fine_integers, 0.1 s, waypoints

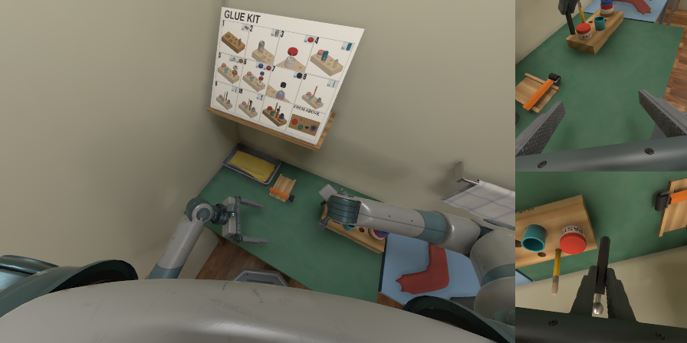R 487 -266 155, 56 -25 -79, 65 73 23, 17. L 364 14 119, 15 -75 -65, -98 -19 0, 127. Base. Head 6 54. Camera 126 6 799, 58 6 -81, 10 -100 0
48654,-26583,15511,9677,22799,-147,1668,36424,1394,11908,18931,-15539,8759,12700,0,0,0,992,9474

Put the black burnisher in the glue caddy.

46035,-31458,15698,6160,21984,-1587,1167,36380,1391,11908,18935,-15541,8759,12700,17,6,0,983,9441
